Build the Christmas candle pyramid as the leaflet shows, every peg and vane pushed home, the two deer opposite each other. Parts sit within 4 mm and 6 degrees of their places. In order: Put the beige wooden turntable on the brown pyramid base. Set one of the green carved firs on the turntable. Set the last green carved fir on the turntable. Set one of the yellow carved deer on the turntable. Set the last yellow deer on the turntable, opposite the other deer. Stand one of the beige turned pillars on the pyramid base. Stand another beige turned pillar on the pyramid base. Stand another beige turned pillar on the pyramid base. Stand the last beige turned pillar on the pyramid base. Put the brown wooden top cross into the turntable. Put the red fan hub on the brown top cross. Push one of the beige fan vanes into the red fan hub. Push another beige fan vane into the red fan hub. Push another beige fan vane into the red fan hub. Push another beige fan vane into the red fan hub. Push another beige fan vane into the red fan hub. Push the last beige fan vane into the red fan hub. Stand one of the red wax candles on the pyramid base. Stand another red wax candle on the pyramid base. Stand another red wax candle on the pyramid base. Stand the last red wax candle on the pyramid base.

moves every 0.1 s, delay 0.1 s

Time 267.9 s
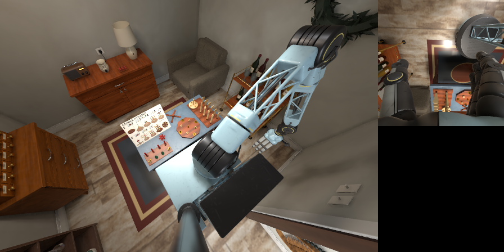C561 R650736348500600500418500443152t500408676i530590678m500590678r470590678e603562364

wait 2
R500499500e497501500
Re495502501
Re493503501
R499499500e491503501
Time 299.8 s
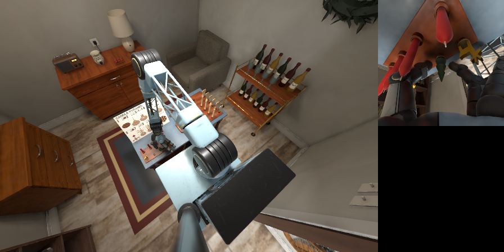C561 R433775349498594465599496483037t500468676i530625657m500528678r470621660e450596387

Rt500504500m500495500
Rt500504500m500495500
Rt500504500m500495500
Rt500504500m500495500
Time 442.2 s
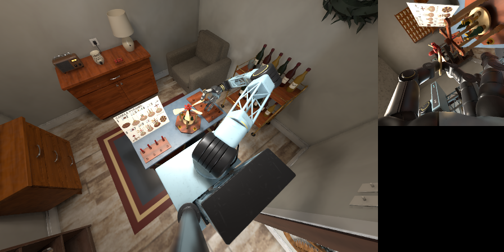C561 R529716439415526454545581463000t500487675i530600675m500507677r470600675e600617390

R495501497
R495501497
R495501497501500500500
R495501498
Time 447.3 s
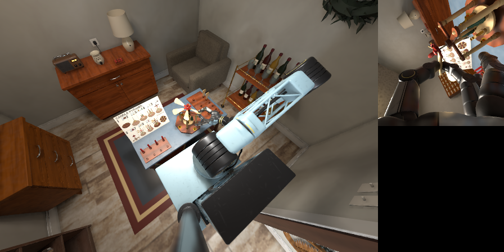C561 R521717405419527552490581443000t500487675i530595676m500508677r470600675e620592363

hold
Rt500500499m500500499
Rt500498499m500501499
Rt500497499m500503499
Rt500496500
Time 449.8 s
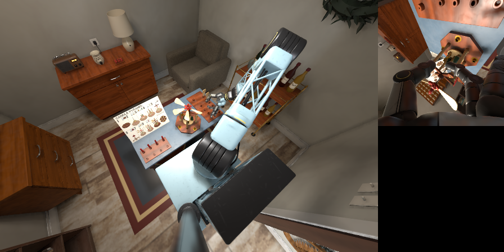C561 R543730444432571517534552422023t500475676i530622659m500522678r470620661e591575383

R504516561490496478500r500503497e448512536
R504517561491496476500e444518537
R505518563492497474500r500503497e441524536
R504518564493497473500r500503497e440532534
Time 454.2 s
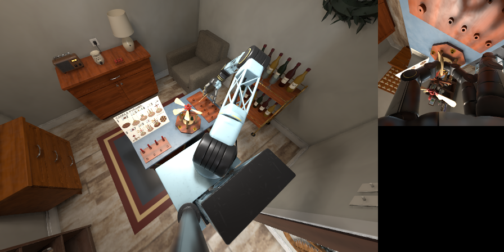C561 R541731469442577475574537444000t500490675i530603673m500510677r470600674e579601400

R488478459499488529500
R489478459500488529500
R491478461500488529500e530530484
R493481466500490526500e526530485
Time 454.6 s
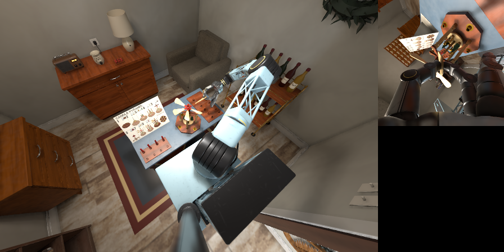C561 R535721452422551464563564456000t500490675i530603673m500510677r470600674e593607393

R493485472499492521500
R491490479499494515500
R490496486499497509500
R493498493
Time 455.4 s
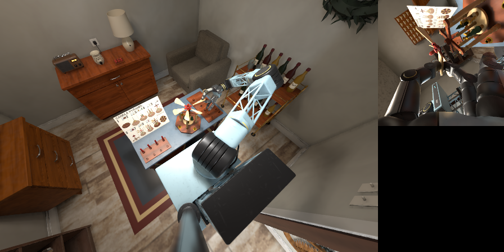C561 R531715441416528454547580462000t500490675i530603673m500510677r470600674e602617388

R500499499
hold
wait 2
R499500499500500499500
R497500499
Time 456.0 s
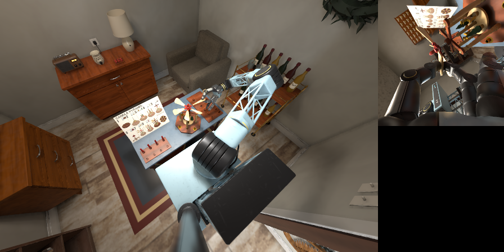C561 R531714441416528454547580462000t500490675i530603673m500510677r470600674e602617388

R495499498501499498500
R495499498501498498500
R495499498501499498500
R495500498
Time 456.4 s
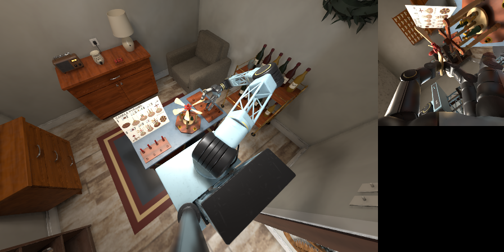C561 R530714440417530454549579463000t500490675i530603673m500510677r470600674e601614389

R495500497
R495500497
R495501498
R495501498
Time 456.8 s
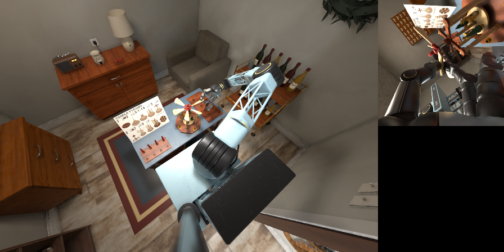C561 R528715439417531454550578463000t500490675i530603673m500510677r470600674e600613389

R495501498
R495501497
R495501497
R495501497
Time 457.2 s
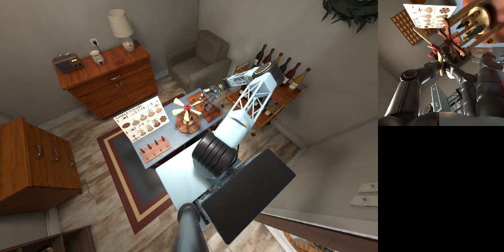C561 R526715438417531454550578463000t500490675i530603673m500510677r470600674e600613389

R495501498
R495500498500500499500e502499498
R495499498e501498499
R496498497500500499500e501495498
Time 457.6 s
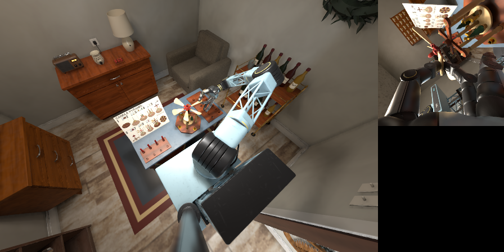C561 R524715437417532454550578463000t500490675i530603673m500510677r470600674e600613389

R496499498501500499500
hold
hold
hold
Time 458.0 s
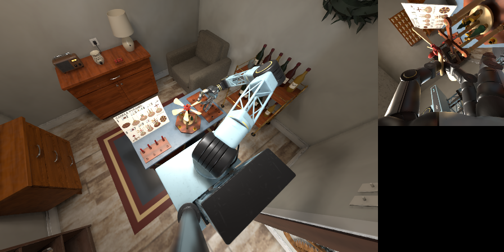C561 R522715436418533454551578464000t500490675i530603673m500510677r470600674e600611388

hold
Re495495503
Re488490508
Re483487511
Re479484512
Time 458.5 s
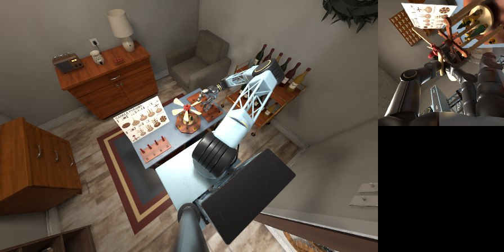C561 R522715436418533454551578464000t500490675i530603673m500510677r470600674e598610390

Re477485513
Re477487513
Re478489512
Re477490512
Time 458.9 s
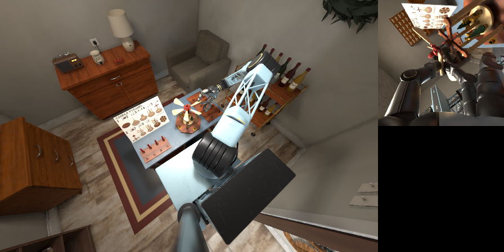C561 R522715436417533454551578464000t500490675i530603673m500510677r470600674e589604395

Re476489511
Re475492512
Re475492511
R501500497500502500500e483491506
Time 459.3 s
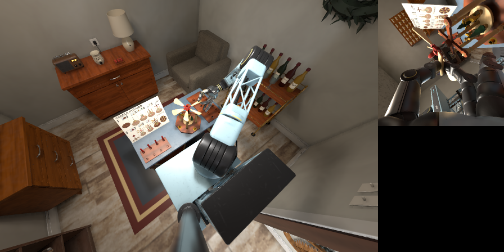C561 R522715436417533454551578464000t500490675i530603673m500510677r470600674e580600399

R503500493499506500500
R506500486499513500500
R508500479500519500500
R508500474500524500500
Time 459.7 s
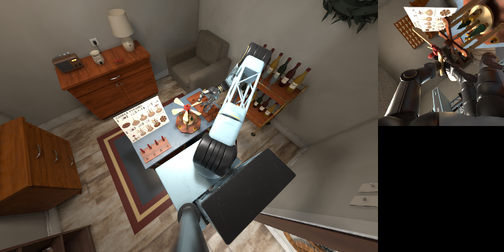C561 R524715434414532461548578459000t500490675i530603673m500510677r470600674e579595399

R506500471500526500500
R503500471500526500500
R501500471500526500500
R498500471500526500500
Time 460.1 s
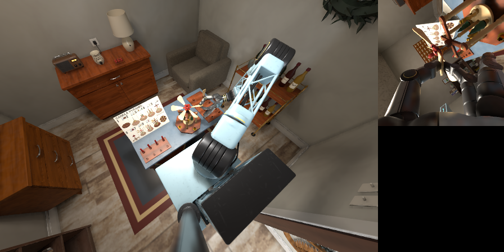C561 R526715424405532494530578445000t500490675i530603673m500510677r470600674e594586386

R496500471500526500500
R493500472500525501500
R490500473500525501500
R489500477500522500500
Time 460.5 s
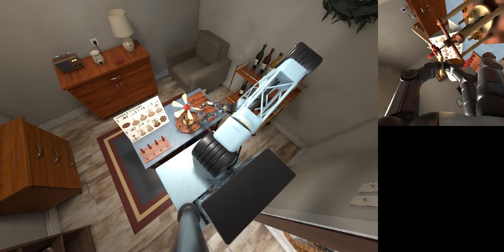C561 R524716413409531528508578438000t500490675i530603673m500510677r470600674e610583371

R491499483500516499500
R494499490500510500500
R497500496499505500500
hold
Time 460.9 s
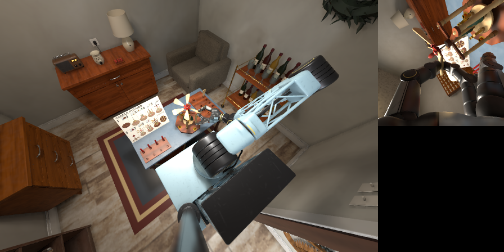C561 R521716406419531549493578438000t500490675i530603673m500510677r470600674e622588359

hold
hold
hold
Rt500513494i500503498m500477489
Rt500501499i500501500m500497499
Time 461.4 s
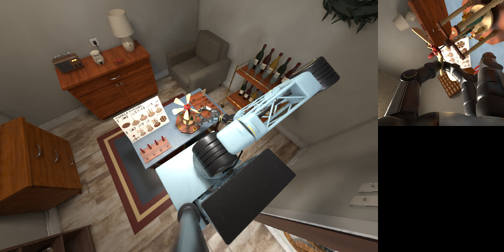C561 R521716406419531550492578438000t500490675i530603674m500510677r470600674e622588358

Rt500499500m500501500
hold
Rt500500499m500500499
Rt500499499i500499501m500500499
Rt500495500i500503498m500503500r500504497
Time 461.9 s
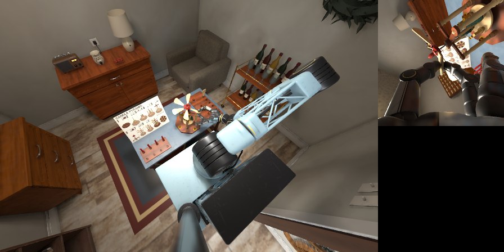C561 R521716406419531550492578438002t500488675i530603673m500513678r470600674e622588358

Rt500493500i500512492m500505500r500514491
Rt500494501i500513491r500515490
Ri500511492m500502500r500516489
Rt500499501i500512491r500513490
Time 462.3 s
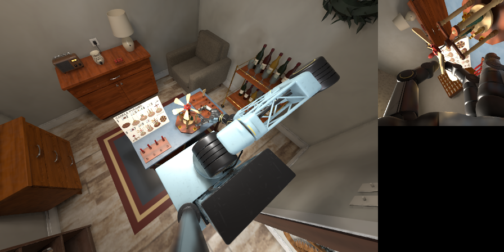C561 R521716406419531550492578438011t500482675i530610669m500516678r470611668e622588358

Ri500510491
Rr500506495
Ri500505496
hold
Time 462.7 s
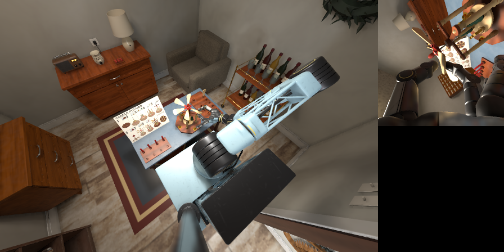C561 R521716406419531550492578438013t500481676i530622659m500517678r470623658e622588358

hold
hold
hold
hold
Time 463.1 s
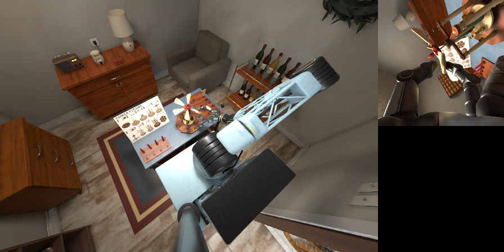C561 R521716406419531550492578438012t500481676i530625657m500517678r470625657e622588358

hold
hold
hold
hold
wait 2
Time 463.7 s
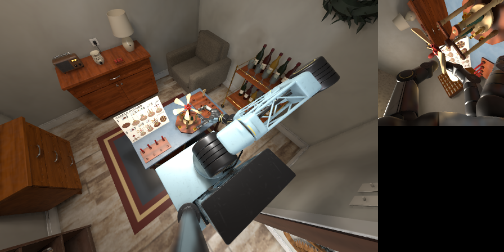C561 R521716406419531550492578438012t500481676i530625657m500517678r470625657e622588358

hold
hold
hold
hold
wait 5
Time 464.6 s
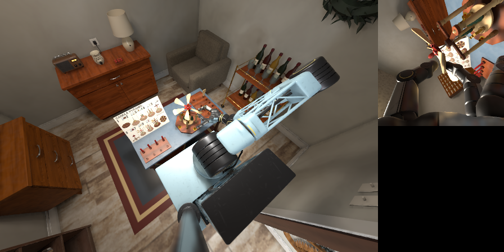C561 R521716406419531550492578438012t500481676i530625657m500517678r470625657e622588358

hold
hold
hold
hold
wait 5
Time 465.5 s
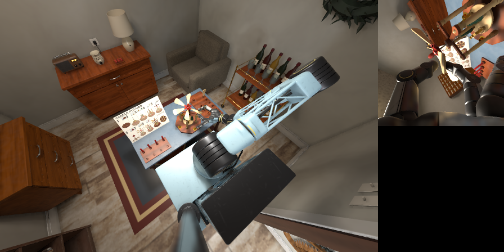C561 R521716406419531550492578438012t500481676i530625657m500517678r470625657e622588358

hold
hold
hold
hold
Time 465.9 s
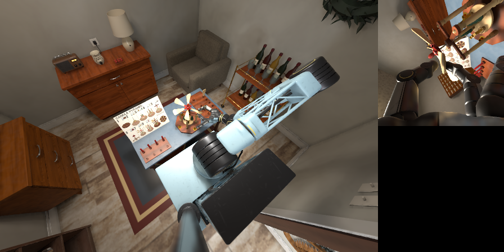C561 R521716406419531550492578438012t500481676i530625657m500517678r470625657e622588358

hold
hold
hold
hold
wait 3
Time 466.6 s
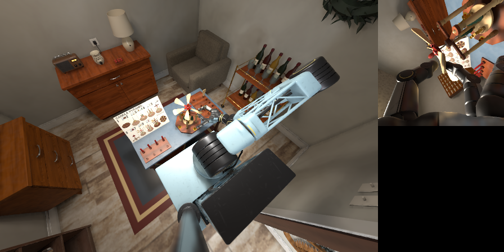C561 R521716406419531550492578438012t500481676i530625657m500517678r470625657e622588358

hold
hold
hold
hold
R508497494t500499500m500501500
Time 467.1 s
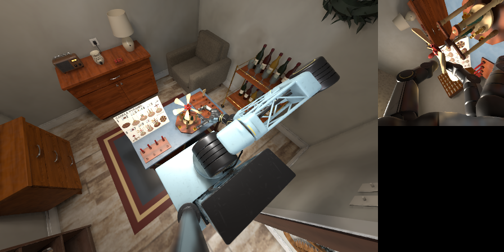C561 R521716406419531550492578438012t500481676i530625657m500517678r470625657e622588358

R517496490t500495500m500504500
R526500496498497498500t500494500m500506500
R531507510496495495500
R530513531493492492500
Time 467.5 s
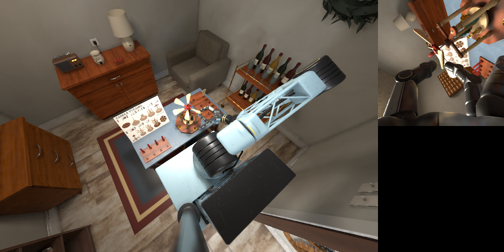C561 R527715404419533549493577437019t500478676i530625657m500520678r470625657e622585356

R526517544490490489500e463478535
R518517552489490488500e458482540
R511515553489491487500e460489537
R506514554490492487500e466495531
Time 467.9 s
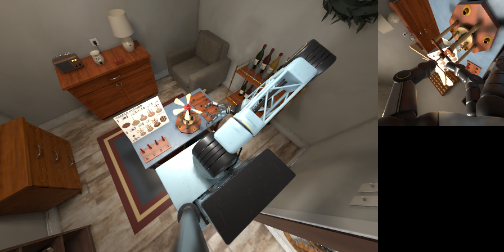C561 R538721419419548534511569428024t500475676i530625657m500523678r470625657e609577368

R504514557489493486500e470500528
R502515560489493484500e467505531
R501515563489494483500e461508535
R499515564490494481500e457513537
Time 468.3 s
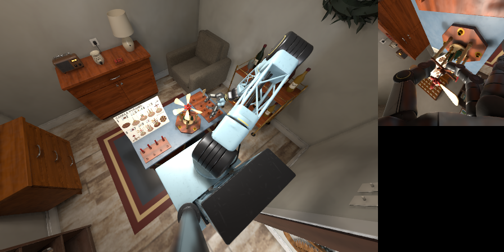C561 R540728441427567516531553421024t500475676i530625657m500523678r470625657e595577381

R499516564490495480500e455518537
R500516562492496480500e455523535
R500515556494497481500e457524531
R500514551495497481500e453525530
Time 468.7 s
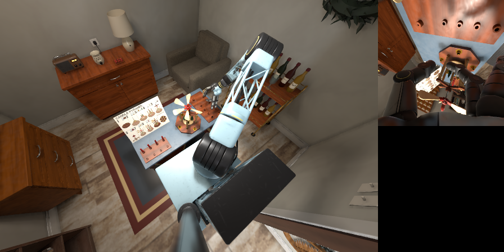C561 R541735467446584500549531418024t500475676i530625657m500523678r470625657e578585396

R500513549496498481500e444524529
R498513550497498480500e438528528
R497512550499498479500
R497512550500498478500
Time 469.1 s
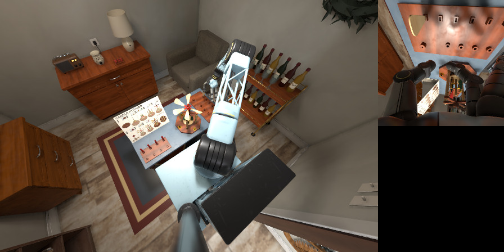C561 R541740488469595492557512419024t500475676i530625657m500523678r470625657e557597408

R496512549502499478500
R495514540503499481500
R496515528503500486500
R499511513502500492500
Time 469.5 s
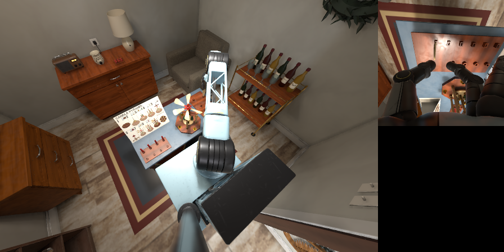C561 R540745507497600493560496420024t500475676i530625657m500523678r470625657e535615414

R500505504
hold
hold
hold
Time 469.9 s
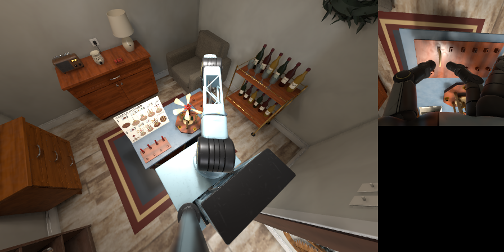C561 R540748511504600494559493420024t500475676i530625657m500523678r470625657e530621415

hold
hold
hold
hold
R500510500t500504500m500498500
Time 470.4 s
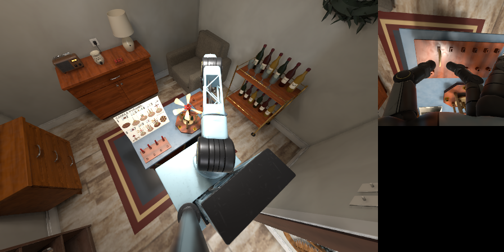C561 R540748511504600494559493420024t500475676i530625657m500523678r470625657e530620415

R500520499t500506500m500496500
R500525499
R500521500t500506500m500496500
R500512500t500506500m500496500
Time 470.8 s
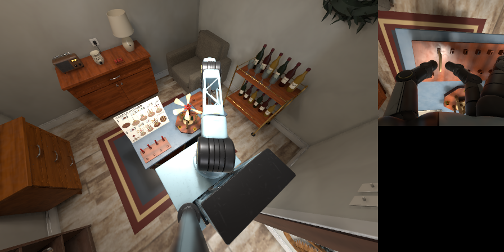C561 R540755511504600494559493420016t500480676i530625657m500520678r470625657e530627415

Rt500505500m500496500
R500500500t500506500m500496500
Rt500506500m500496500
Rt500505500m500496500
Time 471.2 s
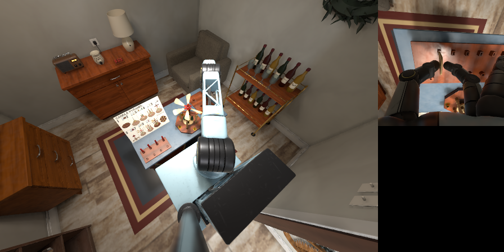C561 R540757511504600494559493420006t500486676i530625657m500515678r470625657e530630415

Rt500504500m500496500
Rt500501499m500499499
Rt500510495i500498502m500485493r500497502
Rt500520489i500495505m500471484r500494505
Rt500526485i500491507m500462477r500493506
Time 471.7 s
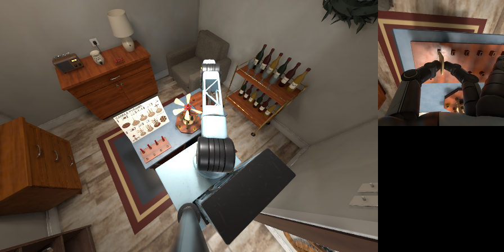C561 R540757511504600494559493420000t500489676i530624657m500513677r470624658e530630415

Ri500492507m500463478r500492506
Ri500492506r500492506
R500498500t500524487i500492506r500492506
R500490500i500492505r500492505
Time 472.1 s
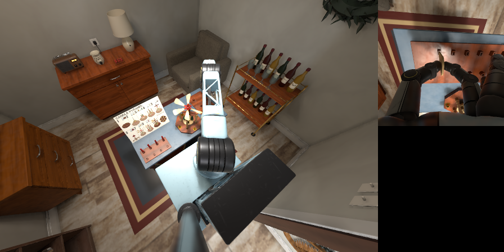C561 R540757511504600494559493420000t500491675i530615665m500512677r470615665e530630415

R500481499i500492505r500492505
R499475492499498505500i500493504r500492505
R499475483496495511500i500493504r500492505
R501477474494491518500i500494503r500492504
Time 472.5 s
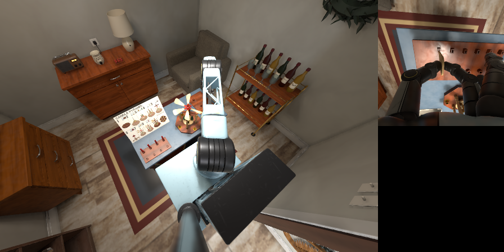C561 R540751510502600494560494420000t500491675i530606671m500512677r470606671e531622415

R500480466493489523500i500495503
R499479460494488526500i500496502e558480488
R497477458495488528500i500496502r500496501
R498474456496488528500
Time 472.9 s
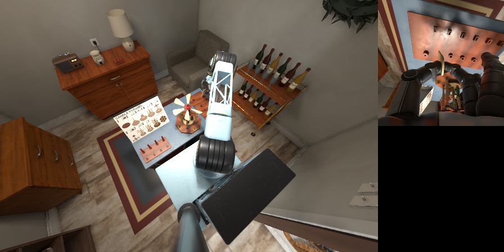C561 R539742497476596485571507430000t500491675i530599675m500512677r470598675e548611412

R497475454496488528500
R495474453497487529500
R494475452498488529500
R495476451498488529500
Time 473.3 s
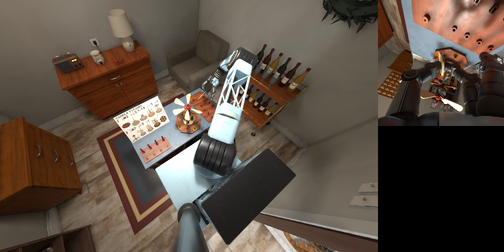C561 R537732478446580474575532442000t500491675i530597676m500512677r470594676e570605405

R494477451499488529500
R495478451499488529500e542521480
R496478453499489529500e538523480
R498481458499491526500
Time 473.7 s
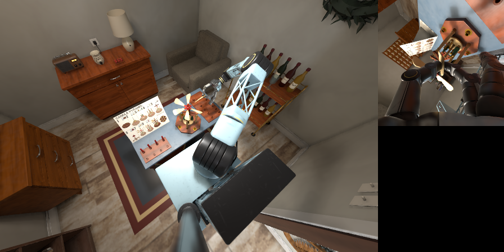C561 R534722458425555463566559454000t500491675i530597676m500512677r470594676e587607397

R496484466500493521500
R494490476500495514500
R493496485499496509500
R495499492
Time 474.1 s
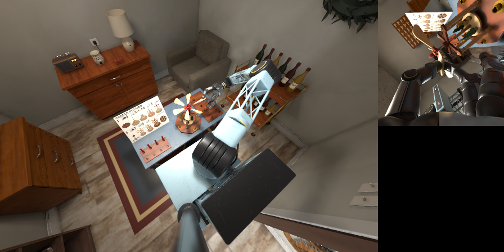C561 R532715443417532455551576460000t500491675i530597676m500512677r470594676e597613391

hold
hold
hold
hold
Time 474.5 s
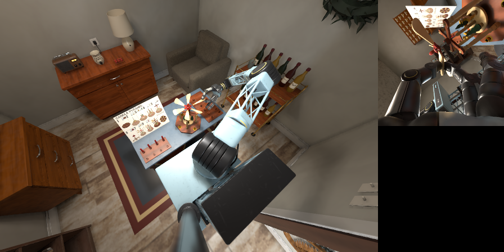C561 R531714441416528453549578461000t500491675i530597676m500512677r470594676e597614391

R499500500
hold
hold
R500500500
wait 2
R498499500501499499500
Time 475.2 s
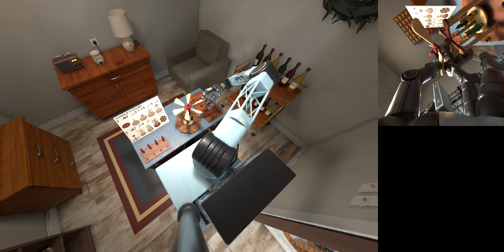C561 R531714441416528453549578460000t500491675i530597676m500512677r470594676e597614391

R495498500
R493498500501498498500
R494498499501498498500
R495499499
